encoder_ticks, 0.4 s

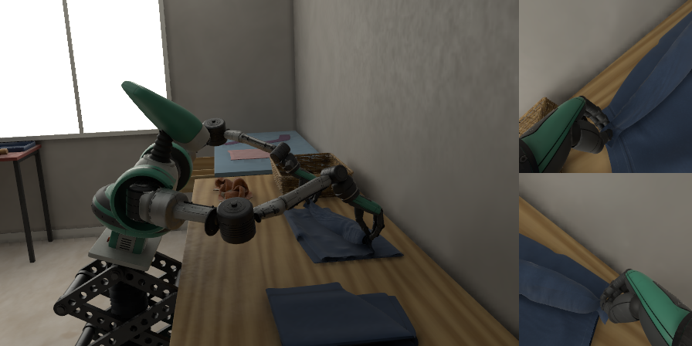R joints 102 33 -69 69 -122 71 -148, 751 -183 849, 1 -1 -100, 100 5 1, 0, tips 15 49 121, 18 60 127, 3 55 124, -12 50 121, -28 52 109. L joints -40 127 57 105 73 -57 61, 632 224 832, 0 1 -100, -100 -5 0, 1, tips 16 -42 122, 19 -60 126, 4 -58 125, -12 -53 122, -27 -55 109. Torso joints 102. Base. Camera 390 -1555 1393, 3 97 -24, 100 -4 -4
3206,2422,1258,2835,664,2854,361,0,15,49,121,18,60,127,3,55,124,-12,50,121,-28,52,109,1593,3487,2699,3245,2876,1403,2741,1,16,-42,122,19,-60,126,4,-58,125,-12,-53,122,-27,-55,109,102,0,0,2048

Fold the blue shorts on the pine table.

3240,2488,1280,2965,691,2940,404,0,19,71,108,20,38,117,4,48,121,-12,50,121,-27,52,109,1640,3456,2705,3296,2898,1360,2737,0,19,-69,109,20,-40,118,4,-50,122,-12,-54,122,-27,-54,109,102,0,0,2048
